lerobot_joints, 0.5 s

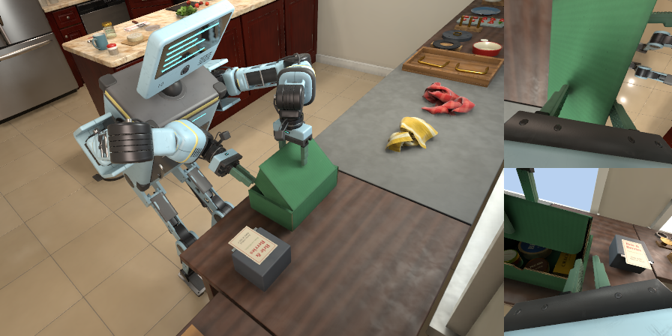R joints 153 11 -117 136 -141 92 105, 480 -28 129, 91 8 -40, 24 -89 38, 19. L joints 137 28 -87 91 -79 98 -26, 541 119 152, 3 0 -100, -100 1 -3, 69. Torso joints 317. Base. Camera 1038 -546 803, -56 53 -64, 75 66 -10
{"right_j1.pos": 152.8, "right_j2.pos": 10.6, "right_j3.pos": -117.1, "right_j4.pos": 135.7, "right_j5.pos": -140.8, "right_j6.pos": 92.1, "right_j7.pos": 104.9, "right_grip.pos": 17, "left_j1.pos": 137.0, "left_j2.pos": 27.6, "left_j3.pos": -87.3, "left_j4.pos": 90.8, "left_j5.pos": -79.0, "left_j6.pos": 98.3, "left_j7.pos": -26.2, "left_grip.pos": 62, "t1.pos": 317.0, "forward.pos": 0.0, "left.pos": 0.0, "turn_left.pos": 0.0}

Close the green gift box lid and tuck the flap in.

{"right_j1.pos": 152.2, "right_j2.pos": 25.7, "right_j3.pos": -116.3, "right_j4.pos": 138.1, "right_j5.pos": -136.7, "right_j6.pos": 86.5, "right_j7.pos": 58.1, "right_grip.pos": 30, "left_j1.pos": 135.9, "left_j2.pos": 33.5, "left_j3.pos": -89.8, "left_j4.pos": 109.4, "left_j5.pos": -91.6, "left_j6.pos": 89.6, "left_j7.pos": -14.5, "left_grip.pos": 62, "t1.pos": 317.3, "forward.pos": 0.1, "left.pos": 0.2, "turn_left.pos": 0.0}
